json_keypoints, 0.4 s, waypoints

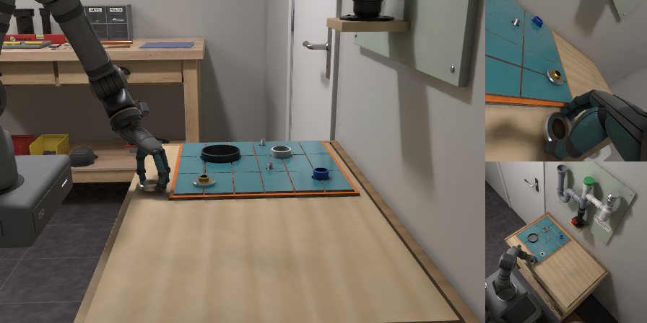R 357 92 33, 1 -2 -100, 70 -71 2, 46, tips 13 9 105, 18 68 106, 3 68 105. Base. Camera 482 -928 406, 5 95 -31, 100 -6 0
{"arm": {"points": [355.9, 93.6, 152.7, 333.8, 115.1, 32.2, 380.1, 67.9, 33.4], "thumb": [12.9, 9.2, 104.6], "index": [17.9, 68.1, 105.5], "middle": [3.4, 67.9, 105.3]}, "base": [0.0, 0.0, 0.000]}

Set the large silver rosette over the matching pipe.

{"arm": {"points": [404.4, 95.7, 224.0, 385.9, 110.1, 103.6, 425.6, 77.8, 104.5], "thumb": [13.6, 16.2, 104.3], "index": [17.8, 64.1, 105.4], "middle": [3.5, 65.5, 105.5]}, "base": [0.1, 0.0, 0.000]}
